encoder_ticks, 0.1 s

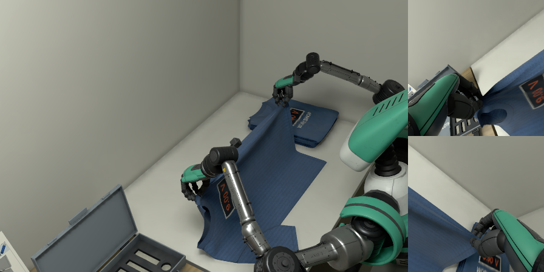R joints 127 66 -81 98 82 -84 33, 595 -309 231, -1 1 -100, 100 -1 -1, 2, tips 15 42 122, 19 59 125, 4 59 125, -12 53 122, -28 54 109. L joints 114 64 -65 99 77 -89 32, 592 305 235, 0 0 -100, -100 0 0, 0, tips 18 -43 123, 24 -59 127, 3 -57 126, -12 -49 122, -27 -51 109. Torso joints 114. Base. Camera -79 1255 1255, 46 -68 -57, -84 -54 -4
3493,2795,1124,3167,2981,1094,2424,2,15,42,122,19,59,125,4,59,125,-12,53,122,-28,54,109,3348,2775,1312,3174,2925,1030,2413,0,18,-43,123,24,-59,127,3,-57,126,-12,-49,122,-27,-51,109,114,0,0,2048

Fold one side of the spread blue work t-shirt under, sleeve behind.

3490,2791,1123,3159,2979,1097,2420,0,20,73,105,20,38,116,5,48,120,-12,53,122,-27,55,109,3346,2769,1311,3166,2922,1033,2410,0,21,-76,104,19,-35,115,4,-45,120,-12,-49,122,-27,-51,109,114,0,0,2048
